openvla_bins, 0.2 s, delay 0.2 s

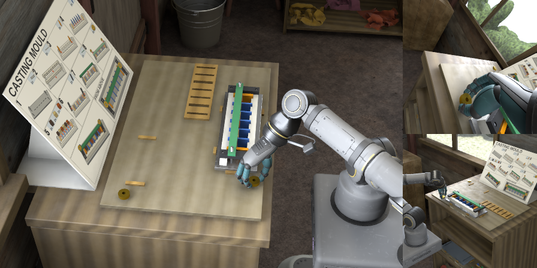R 124 108 1457, 1 73 69, -92 27 -27, 20, tips 13 22 104, 20 55 105, 6 55 105. Base. Camera 1112, -1 -73 -69

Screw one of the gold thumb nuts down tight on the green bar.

127 97 119 128 129 129 18 128 128 128 128 128 128 128 128 128 128 128 128
